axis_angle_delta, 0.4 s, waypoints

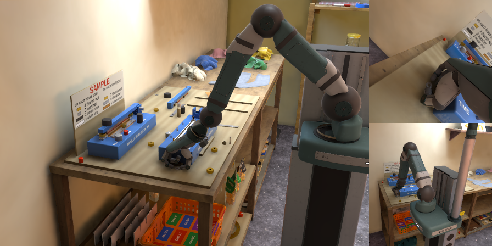R 124 -513 7, 0 0 -100, 9 -100 0, 11, tips 18 28 106, 18 65 107, 6 43 74. Base. Camera 1345 -98 701, -89 -28 -37, -31 95 1

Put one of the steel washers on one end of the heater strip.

position: 0.0 0.0 -0.1; rotation: 0.68 -0.39 0.62 0.2; gripper: 0.3; thumb: 0.0 0.5 0.0; index: 0.0 -0.6 0.0; middle: 0.0 0.0 0.0
base: 0.0 0.0 0.0
